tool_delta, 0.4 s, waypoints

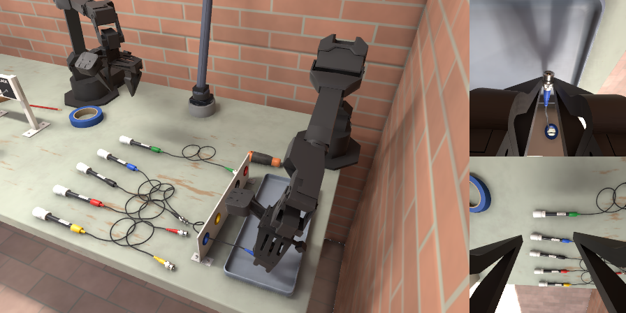R -321 422 828, -5 100 7, 94 7 -35, 66. L 54 585 401, -26 96 12, -41 0 -91, 13. Camera 628, 0 62 78, 100 0 0

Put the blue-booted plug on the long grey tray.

R500500500500499500500 L527498511499500497495
